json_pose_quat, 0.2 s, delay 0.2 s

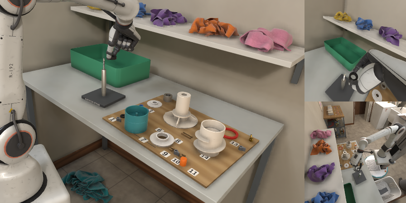R 545 343 232, -20 32 -93, 81 58 3, 18, tips 22 39 177, 21 94 178, 9 64 90, -14 60 80, -31 59 73. Base. Camera 19 -666 572, 54 71 -44, 82 -57 8
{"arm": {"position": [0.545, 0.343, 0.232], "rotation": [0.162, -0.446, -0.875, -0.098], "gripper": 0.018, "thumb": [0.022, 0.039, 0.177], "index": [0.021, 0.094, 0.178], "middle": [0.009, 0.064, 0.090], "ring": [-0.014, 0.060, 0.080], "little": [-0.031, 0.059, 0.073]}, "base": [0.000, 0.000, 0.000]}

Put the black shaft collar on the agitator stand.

{"arm": {"position": [0.529, 0.368, 0.239], "rotation": [0.163, -0.444, -0.876, -0.097], "gripper": 0.003, "thumb": [0.022, 0.047, 0.175], "index": [0.022, 0.087, 0.176], "middle": [0.009, 0.064, 0.089], "little": [-0.031, 0.059, 0.074]}}
